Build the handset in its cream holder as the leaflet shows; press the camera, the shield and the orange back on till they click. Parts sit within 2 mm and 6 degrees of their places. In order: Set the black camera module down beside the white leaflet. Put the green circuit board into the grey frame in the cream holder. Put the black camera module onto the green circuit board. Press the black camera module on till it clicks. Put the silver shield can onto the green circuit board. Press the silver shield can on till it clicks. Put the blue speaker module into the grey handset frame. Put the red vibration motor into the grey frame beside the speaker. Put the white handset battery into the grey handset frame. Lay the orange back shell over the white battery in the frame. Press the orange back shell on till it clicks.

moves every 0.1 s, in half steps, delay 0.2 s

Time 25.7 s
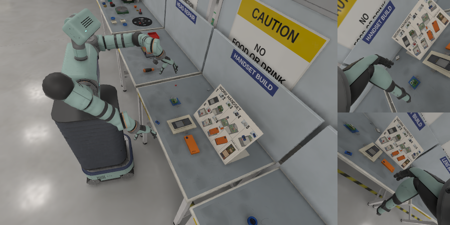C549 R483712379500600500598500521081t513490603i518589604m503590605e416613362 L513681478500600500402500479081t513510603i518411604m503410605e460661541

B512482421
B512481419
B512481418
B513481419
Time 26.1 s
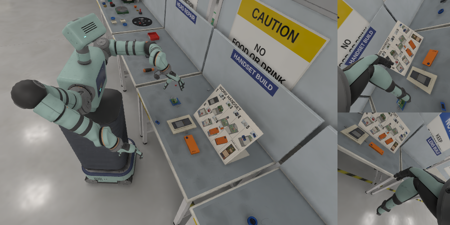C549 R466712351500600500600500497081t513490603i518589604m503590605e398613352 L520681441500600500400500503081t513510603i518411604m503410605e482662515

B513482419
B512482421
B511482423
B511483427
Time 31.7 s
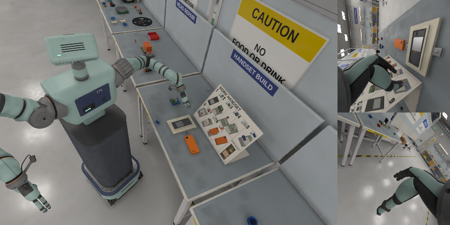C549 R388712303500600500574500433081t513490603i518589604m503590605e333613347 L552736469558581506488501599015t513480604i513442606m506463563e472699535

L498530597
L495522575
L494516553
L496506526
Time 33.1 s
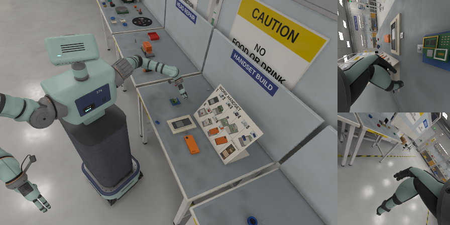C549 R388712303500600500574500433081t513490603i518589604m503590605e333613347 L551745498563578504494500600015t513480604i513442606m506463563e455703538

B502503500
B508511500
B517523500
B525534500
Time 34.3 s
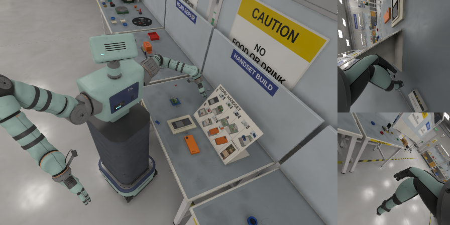C549 R425712310499600500574501433081t513490603i518589604m503590605e368613355 L588746505562578504494500600015t513480604i513442606m506463563e490703546

hold
hold
hold
hold
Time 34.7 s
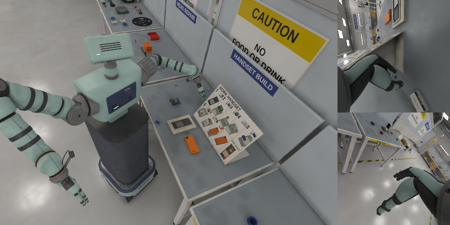C549 R422712310500600500574500433081t513490603i518589604m503590605e369613354 L586744505563578504494500600015t513480604i513442606m506463563e491703546

hold
hold
L517498502
L542502505500502500500
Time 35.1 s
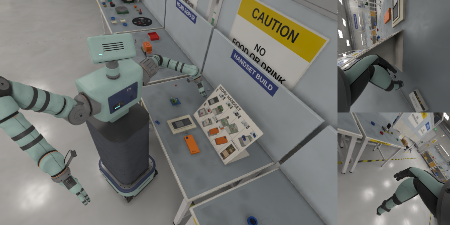C549 R424712310500600500574500433081t513490603i518589604m503590605e369613354 L587745505563578504494500600015t513480604i513442606m506463563e491703545

L566508503500506502500
L585512497500510502500
L593514485501512504500
L590514473501512504500
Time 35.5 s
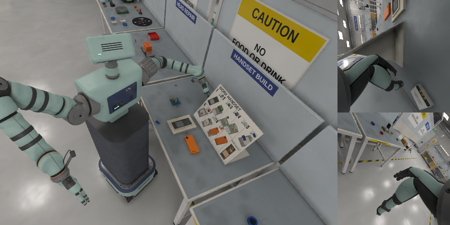C549 R423712310500600500574500433081t513490603i518589604m503590605e369613354 L598747505562578501498500600015t513480604i513442606m506463563e499704543

L583512458500508502500
L576512446502504500500
L567512433502502500500
L561510426
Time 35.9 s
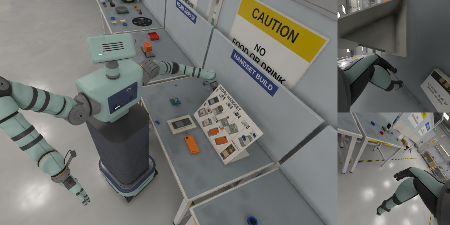C549 R424712310500600500574500433081t513490603i518589604m503590605e369613354 L617751498560580496505501600015t513480604i513442606m506463563e521707531

L552510422
L542510423
L528506436
L518502455
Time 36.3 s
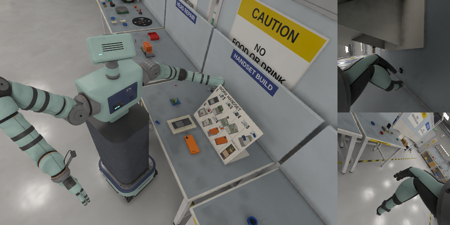C549 R424712310500600500574500433081t513490603i518589604m503590605e369613354 L632755480560580496506500600015t513480604i513442606m506463563e538709513

L507498478
hold
hold
hold
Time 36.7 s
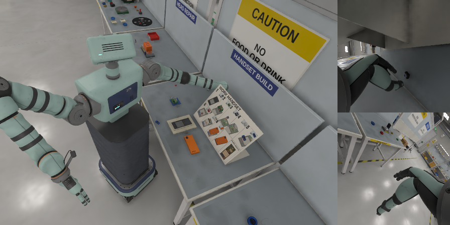C549 R424712310500600500574500433081t513490603i518589604m503590605e369613355 L634755474560580497506500600015t513480604i513442606m506463563e541710509

hold
hold
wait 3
L497508503
L496518501
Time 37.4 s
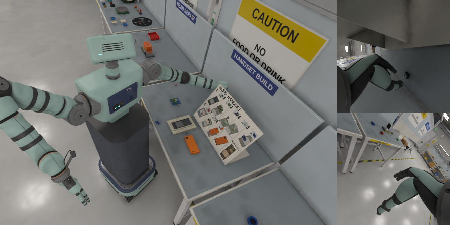C549 R424712310500600500574500433081t513490603i518589604m503590605e369613355 L634755474560580497506500600015t513480604i513442606m506463563e541710509

L498522500
L500520500500498500500
L498514500
L498506500
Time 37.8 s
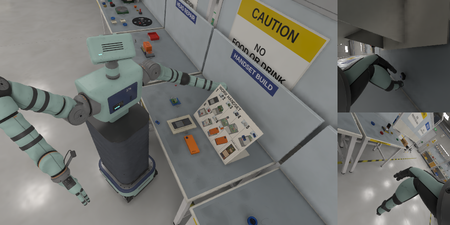C549 R424712310500600500574500433081t513490603i518589604m503590605e369613355 L634760474560580497506500600015t513480604i513442606m506463563e541712506

hold
hold
L498496500
hold
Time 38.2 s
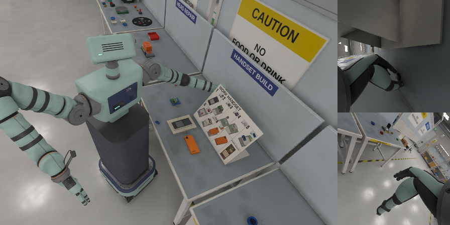C549 R424712310500600500574500433081t513490603i518589604m503590605e369613355 L634762474560580497505500600015t513480604i513442606m506463563e541712506

Lt500497500i500503500
Lt500495500i500506500
L498498500t500495500
Lt500496500i500506500
Lt500496500i501506500
Lt500496500i501507500
Lt500496500i501507500
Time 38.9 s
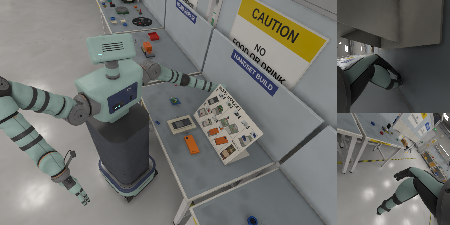C549 R424712310500600500574500433081t513490603i518589604m503590605e369613355 L634762474560580497505500600008t513476604i513447606m506463563e541712506

Lt500499500i501504499
Lt500496498i501507497m500500498
Li501506497m500500497
Lt501492498i501508498
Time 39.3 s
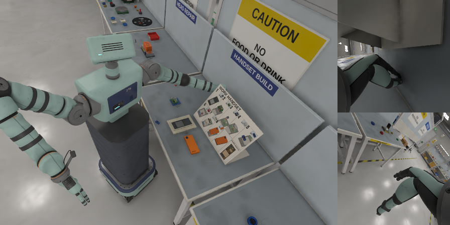C549 R424712310500600500574500433081t513490603i518589604m503590605e369613355 L634762474560580497505500600005t513474605i513450607m506463563e541712506

Lt501493499i501507499m500500497
hold
hold
hold
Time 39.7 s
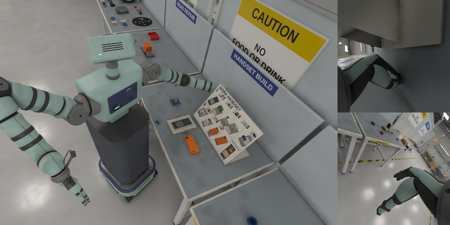C549 R424712310500600500574500433081t513490603i518589604m503590605e369613355 L634762474560580497505500600004t513474604i513451606m506463560e541712506

hold
hold
Lm500500499
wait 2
L497484505
L493470512
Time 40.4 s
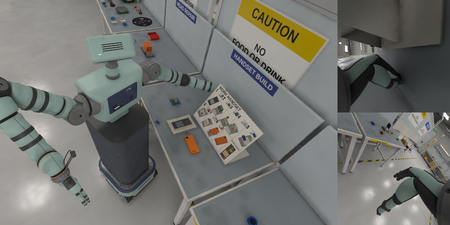C549 R424712310500600500574500433081t513490603i518589604m503590605e369613354 L634762474560580497505500600004t512474605i513452606m506463558e541712506

L483462533
L469464554
L458470567
L449480573e453488564
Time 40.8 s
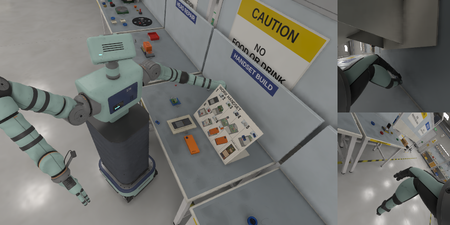C549 R424712310500600500574500433081t513490603i518589604m503590605e369613355 L632756479560580497505500600004t513474605i513451606m506463557e538711511

L442488571e445488564
L435490564
L426490554500494500500
L419492541500486500500
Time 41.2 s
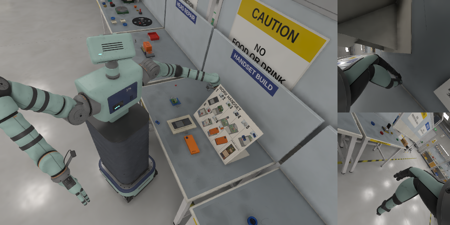C549 R424712310500600500574500433081t513490603i518589604m503590605e369613355 L620753495560580497505500600004t513474605i513451606m506463557e528708525

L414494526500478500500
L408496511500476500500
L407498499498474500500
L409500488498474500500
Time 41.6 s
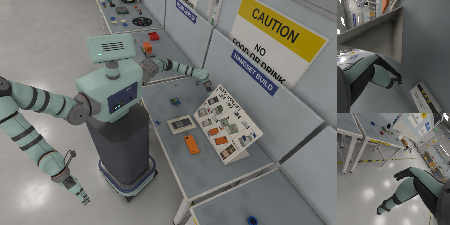C549 R424712310500600500574500433081t513490603i518589604m503590605e369613354 L602752503560580505492499600004t513474605i513451606m506463557e509706539

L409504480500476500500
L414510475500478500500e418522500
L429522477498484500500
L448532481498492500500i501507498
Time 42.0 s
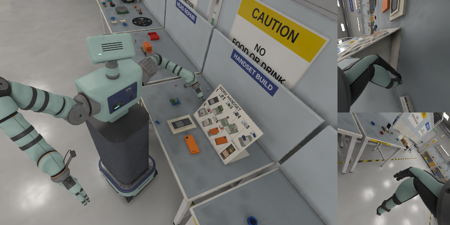C549 R423712310500600500574500433081t513490603i518589604m503590605e369613354 L582753500558580517473499596004t513474605i513451606m506463557e490702546

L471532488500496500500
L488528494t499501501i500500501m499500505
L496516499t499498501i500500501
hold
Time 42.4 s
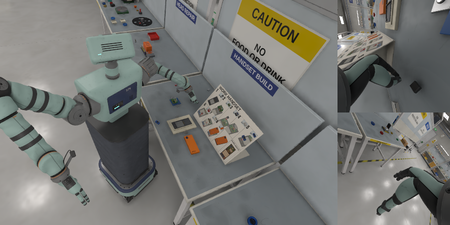C549 R423712310500600500574500433081t513490603i518589604m503590605e369613355 L572760497557580520467500594000t513469604i514458605m506463558e477711542

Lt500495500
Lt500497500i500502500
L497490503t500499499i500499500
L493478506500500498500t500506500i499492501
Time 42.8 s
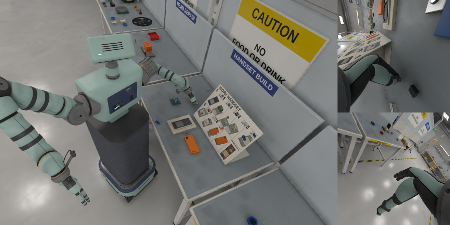C549 R423712310500600500574500433081t513490603i518589604m503590605e369613355 L572761497557580520467500594000t513467605i514457605m505463562e477711542

L488472511501498496500t500511499i499486500
L482476519503498493500t500512500i499486500
L475482524504498491500
L473490527504498489500
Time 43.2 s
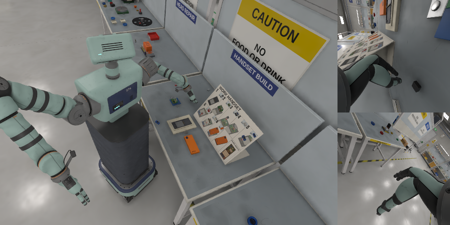C549 R423712310500600500574500433081t513490603i518589604m503590605e369613355 L570757499559578521466500594005t513474605i513449606m505463562e475709543

L473502525504498489500
L475514524504498491500
L482522519504498493500
L490526510
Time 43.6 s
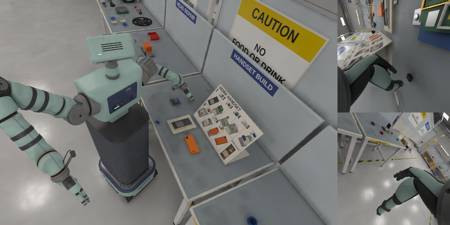C549 R423712310500600500574500433081t513490603i518589604m503590605e369613355 L564756505564573524465500594014t512480605i513442606m505463562e465706543

L497520505
L500512500
L500506500
hold
